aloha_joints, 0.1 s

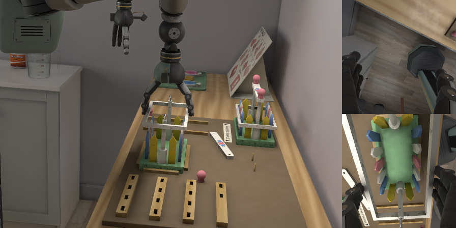R joints 107 35 -117 122 -68 3 15, 434 -158 160, 0 -1 -100, -93 36 -1, 119, tips 0 -71 145, 23 65 147, 0 66 147, -23 66 146. L joints 144 74 -145 120 -81 9 -140, 407 426 228, 0 0 -100, 0 -100 0, 126, tips 0 76 145, 23 -74 147, 0 -74 147, -23 -74 147. Torso joints 804. Base. Camera 21 -1534 631, 28 91 -32, 96 -27 7
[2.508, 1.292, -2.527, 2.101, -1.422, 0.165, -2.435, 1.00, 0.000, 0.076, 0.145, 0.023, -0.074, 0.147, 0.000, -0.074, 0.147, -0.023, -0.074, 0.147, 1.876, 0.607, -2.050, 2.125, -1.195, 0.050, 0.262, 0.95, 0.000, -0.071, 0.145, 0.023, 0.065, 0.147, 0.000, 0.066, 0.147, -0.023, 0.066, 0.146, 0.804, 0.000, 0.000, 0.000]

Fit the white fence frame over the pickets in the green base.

[2.508, 1.293, -2.527, 2.101, -1.422, 0.165, -2.435, 1.00, 0.000, 0.076, 0.145, 0.023, -0.074, 0.147, 0.000, -0.074, 0.147, -0.023, -0.074, 0.147, 1.836, 0.599, -2.067, 2.106, -1.175, 0.010, 0.249, 0.83, 0.000, -0.051, 0.150, 0.023, 0.054, 0.149, 0.000, 0.054, 0.149, -0.023, 0.055, 0.148, 0.804, 0.000, 0.000, 0.000]
